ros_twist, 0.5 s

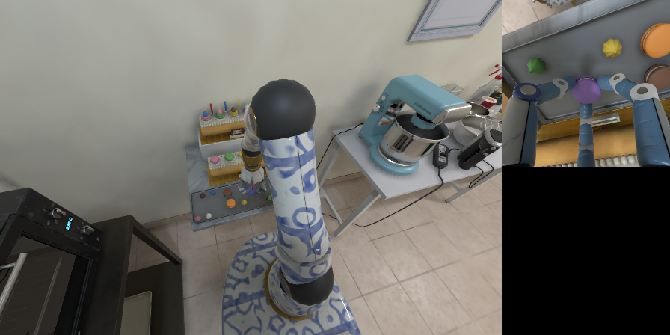R 431 20 46, 0 0 -100, 73 69 0, 33, tips 0 -24 147, 21 13 147, -22 12 146. Base. Head -14 51. Camera 13 132 723, 61 -16 -78, -25 -97 0

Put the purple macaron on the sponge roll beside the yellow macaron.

twist: {linear: {x: 0.153, y: -0.072, z: 0.120}, angular: {x: 0.00, y: 0.00, z: 0.39}}
gripper: {position: 0.018}
thumb: {thumb_x: 0.000, thumb_y: 0.000, thumb_z: 0.000}
index: {index_x: 0.000, index_y: 0.000, index_z: 0.000}
middle: {middle_x: 0.000, middle_y: 0.000, middle_z: 0.000}
cmd_vel: {linear: {x: 0.000, y: 0.000}, angular: {z: 0.000}}
head: {pan: 0.00, tilt: 0.00}
